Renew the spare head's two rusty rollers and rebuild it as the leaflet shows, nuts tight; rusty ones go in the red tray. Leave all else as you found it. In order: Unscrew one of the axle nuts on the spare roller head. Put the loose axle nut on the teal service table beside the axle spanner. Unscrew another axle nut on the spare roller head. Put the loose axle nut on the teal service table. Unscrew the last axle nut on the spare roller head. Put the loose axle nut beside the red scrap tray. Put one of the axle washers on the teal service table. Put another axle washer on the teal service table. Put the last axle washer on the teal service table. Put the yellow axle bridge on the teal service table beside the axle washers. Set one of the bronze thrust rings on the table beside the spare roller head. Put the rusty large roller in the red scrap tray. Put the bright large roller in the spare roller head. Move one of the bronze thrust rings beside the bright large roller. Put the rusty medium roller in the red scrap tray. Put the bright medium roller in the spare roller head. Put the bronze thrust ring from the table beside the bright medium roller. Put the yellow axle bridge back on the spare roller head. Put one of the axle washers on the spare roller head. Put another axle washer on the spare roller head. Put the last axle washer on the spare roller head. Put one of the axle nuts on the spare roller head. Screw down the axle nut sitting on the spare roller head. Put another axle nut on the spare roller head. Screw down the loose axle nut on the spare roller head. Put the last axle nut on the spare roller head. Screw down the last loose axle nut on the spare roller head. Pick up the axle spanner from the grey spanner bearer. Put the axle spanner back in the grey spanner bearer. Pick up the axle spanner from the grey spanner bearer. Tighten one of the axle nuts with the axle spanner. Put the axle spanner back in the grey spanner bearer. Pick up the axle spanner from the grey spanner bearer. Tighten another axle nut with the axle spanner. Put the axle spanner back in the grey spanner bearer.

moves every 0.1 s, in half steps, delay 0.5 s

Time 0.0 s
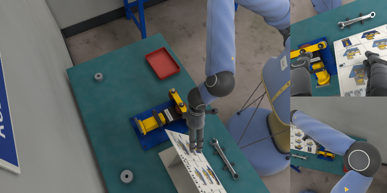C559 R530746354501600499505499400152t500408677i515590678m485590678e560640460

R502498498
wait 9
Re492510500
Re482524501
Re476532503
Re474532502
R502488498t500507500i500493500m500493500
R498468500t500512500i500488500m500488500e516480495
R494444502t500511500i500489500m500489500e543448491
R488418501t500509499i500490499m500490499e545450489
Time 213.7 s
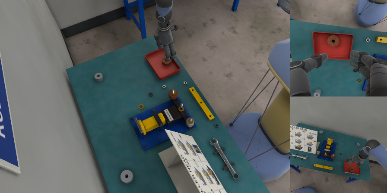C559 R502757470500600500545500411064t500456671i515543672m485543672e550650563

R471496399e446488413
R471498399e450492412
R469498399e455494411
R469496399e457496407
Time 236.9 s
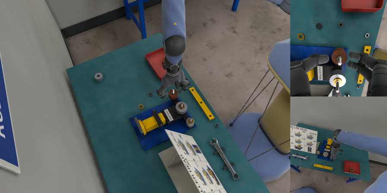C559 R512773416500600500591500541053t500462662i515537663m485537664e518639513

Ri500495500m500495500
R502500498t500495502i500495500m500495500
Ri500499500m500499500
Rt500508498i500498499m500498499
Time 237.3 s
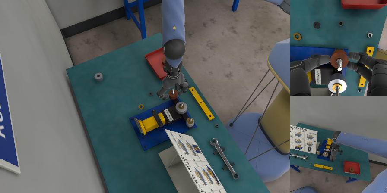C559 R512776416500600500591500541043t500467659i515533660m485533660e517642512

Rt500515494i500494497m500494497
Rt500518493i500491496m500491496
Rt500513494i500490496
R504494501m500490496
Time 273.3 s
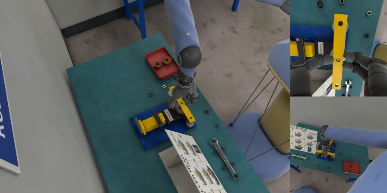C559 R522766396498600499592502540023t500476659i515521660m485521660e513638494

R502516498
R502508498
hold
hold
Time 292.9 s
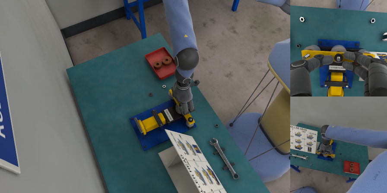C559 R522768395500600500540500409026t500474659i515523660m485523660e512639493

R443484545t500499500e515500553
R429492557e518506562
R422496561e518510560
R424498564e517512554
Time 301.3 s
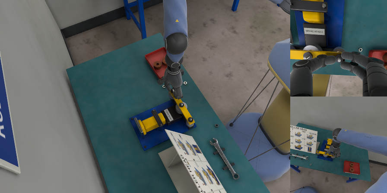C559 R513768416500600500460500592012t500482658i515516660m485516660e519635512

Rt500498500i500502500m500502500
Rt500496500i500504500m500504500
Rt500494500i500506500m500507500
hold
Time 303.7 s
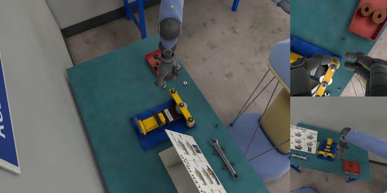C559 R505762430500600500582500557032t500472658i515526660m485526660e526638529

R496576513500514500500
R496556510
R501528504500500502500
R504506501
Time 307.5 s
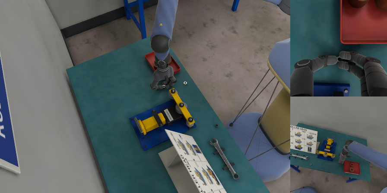C559 R501793441500600500592500539003t500485658i515511661m485510661e525658535

R511406482502464498500
R514434478502438498500
R513462474502416500500e495472481
R513480474502406500500e492476476
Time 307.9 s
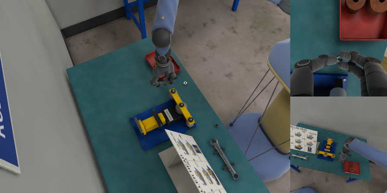C559 R501780440499600499592501539003t500485658i515511661m485510661e528650536

R515488474502404498500e491484482
R514492478500406498500e493490483
R514494478500406500500e493490483
R516496478500404500500e493490483
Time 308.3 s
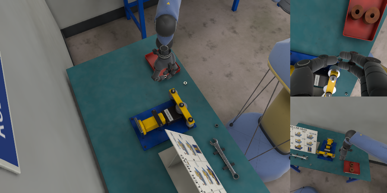C559 R504763435500600499573501569003t500485658i515511661m485510661e528642534

R516496476500404500500e493490483
R514496476500406500500e493492484
R514498478500406500500e493492483
R514498478498406500500e495490483
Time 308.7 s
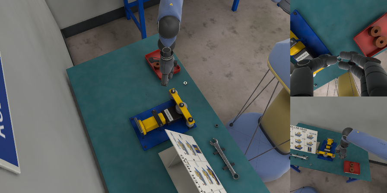C559 R506761430500600500508500600003t500485658i515511661m485510661e526638529

R514498476498410500500
R517502471500432500500
R520506469500460500500
R514502478500482500500
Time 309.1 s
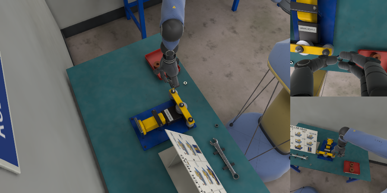C559 R509761425500600500439500579003t500485658i515511661m485510661e524635523

hold
hold
hold
R504502490t500510495
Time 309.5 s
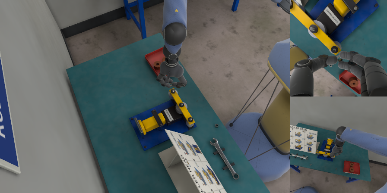C559 R512761420501600500405501532003t500485658i515511661m485510661e522633517

R505504483t500509495m500491494
R504506487500498502500t500508496i500491495m500491495
R503506496i500492495m500492495
R504508501500500500500t500507496
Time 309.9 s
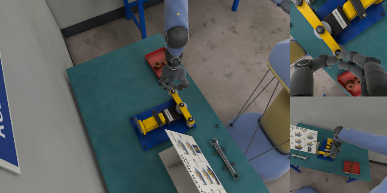C559 R513762418501600500404501528003t500485658i515511661m485510661e521633517

R504508501t500507497
Rm500493496
Rt500507497
hold
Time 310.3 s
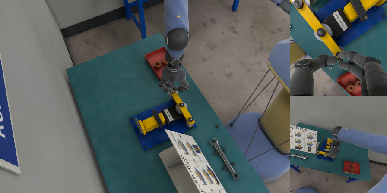C559 R513763416500600500404500527003t500485658i515511661m485509661e520634514

Ri500493496
R502506500500506500500
R502506498500530500500e500506502
R502504498500558500500
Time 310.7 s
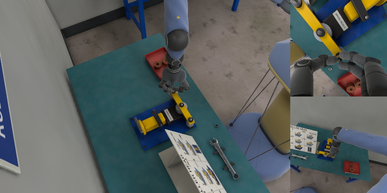C559 R513764416500600500404500527003t500485658i515511660m485509660e520635514

R502504498500570500500
R502504500500562500500
R504504501500512500500e499506504
R504504501500458500500
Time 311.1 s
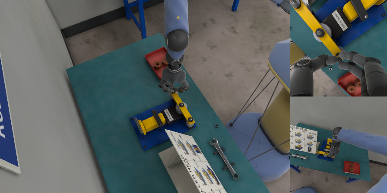C559 R513764416500600500407500536003t500485658i515511660m485510660e520634514

R504504499500434500500
R504504501500434500500e502498500
R504504501500458500500
R502504500500484500500
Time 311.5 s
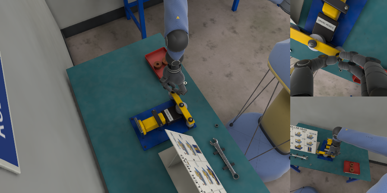C559 R513764416500600500424500565003t500485658i515511660m485509660e520636514

hold
hold
R502496500
R500488500
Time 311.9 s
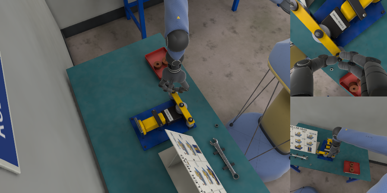C559 R513764416500600500404500529003t500485658i515511660m485509659e520634514

Rt500506497i500494497m500494497
R504498499t500505498i500495498m500495498
R504506499
R502508498i500495497
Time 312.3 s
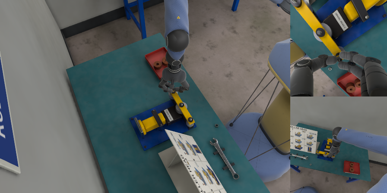C559 R513764416500600500404500527003t500485658i515511660m485509660e520634514

R502506498m500495497
Rt500505497i500494497
Rt500506497m500494497
Ri500495497
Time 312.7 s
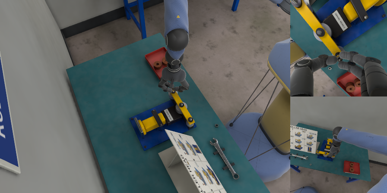C559 R513764416500600500404500527003t500485658i515511661m485509661e520634514

Rt500507496i500494497m500494496
R500498498500502500500
R500500498500504500500t500506497i500496497m500495497
R500500498500504500500t500502499i500499499m500498499
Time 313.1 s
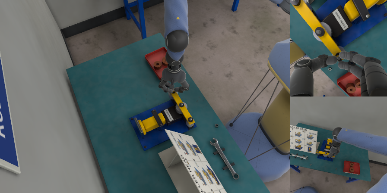C559 R513765416500600500404500527003t500485659i515511660m485509660e520635514

R501500496500504500500t500499500i500501500m500501500
R501500496500504500500t500498500i500502500m500502500
R500500498500504500500t500496500i500504500m500504500
Rt500495500i500505500m500505500
Rt500494501i500507500m500510500
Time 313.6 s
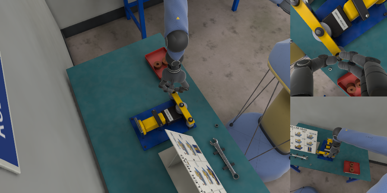C559 R513765416500600500404500529003t500485658i515511660m485509660e520635514

Rt500495500m500507500
Rt500500501
Rt500502500m500501500
hold
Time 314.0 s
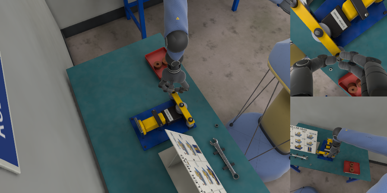C559 R513766416500600500405500531008t500482658i515513660m485512660e520635514

R503496496500504500500
R505496497500512500500
R504496499500512500500t500505500i500495500m500495500
R502496498500504500500
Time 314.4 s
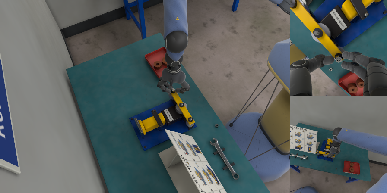C559 R513766416500600500405500531019t500478659i515519660m485519660e520635514

R502498498500498500500t500505500i500495500m500495500
R502498498500496500500t500501500i500495500m500495500
R502498498500496502500t500498500i500495500m500495500
R502498498500496502500i500495500m500495500
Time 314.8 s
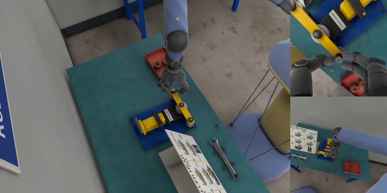C559 R513765416501600500407500537016t500480659i515518660m485518660e520636514

R502498498500496500500i500495500m500500499
R504498499500496500500t500503499i500499499m500498499
R504498499500518500500t500506497i500499498m500497497
R502496498500556500500t500508496i500497497m500494497e500506502
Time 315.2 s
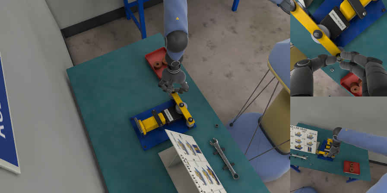C559 R513765416500600500406500535007t500483659i515512660m485513661e520636514

R501496496500582500500t500506497i500497498
R501498496500592500500
R500498498500592500500i500496498m500493496e499514504
R500498498500592500500t500506497
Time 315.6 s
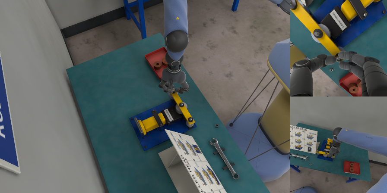C559 R513766416500600500408500539005t500483658i515509659m485512660e520636515

R500498498500592500500m500492496
R500498498500592500500e499516506
R500498498500590500500
R500498498500590500500
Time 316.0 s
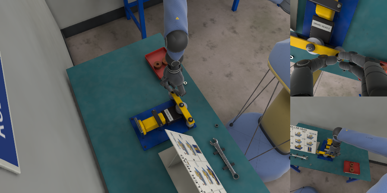C559 R513765416500600500451500587003t500485658i515509659m485512660e519638515

R500498498500592500500e499514504
R500498498500592500500
R500498498500592500500e501514508
R502498498500592500500
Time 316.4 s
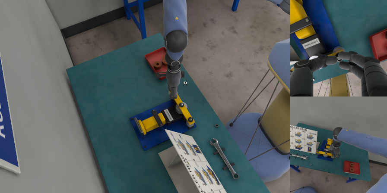C559 R512765416500600500520500598003t500485658i515509659m485512660e519640516

R502498498500592500500e500514510
R502498498500592500500
R502498498500590500500e501510508
R502498498500590500500
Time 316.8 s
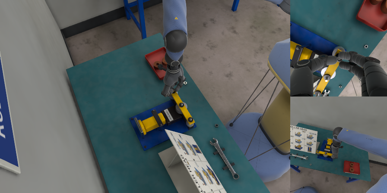C559 R512765416500600500579500562003t500485658i515509659m485512661e519643517

R502498498500592500500
R502498498500592500500i500495498m500491495e501514508
R502498498500592500500
R503498496500592500500e500510502
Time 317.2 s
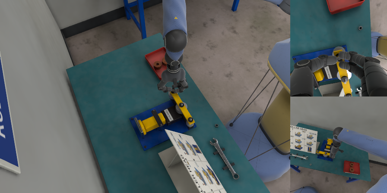C559 R512765417500600500600500496003t500485658i515509659m485512661e519645518

R503500496500592500500
R503500496500590500500
R503498496500590500500e501510508
R503498496500592500500
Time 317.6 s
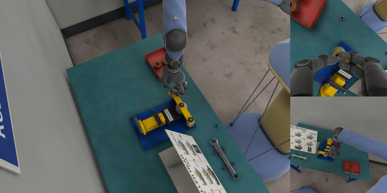C559 R513765417500600500573500432003t500485658i515509659m485512661e519648519

R503500496500592500500
R503500496500592500500e501510508
R503498496500592500500
R503498496500590500500
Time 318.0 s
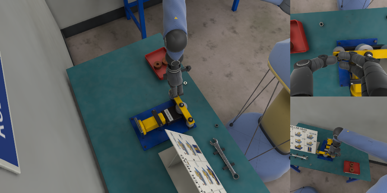C559 R513766417500600500512500401003t500484658i515508659m485511661e519649519

R503500496500592500500e501512508
R503500496500592500500
R503498496500572500500t500504499i500498499m500496497e501506506
R503498496500536500500t500500501i500499500m500499500e502494502
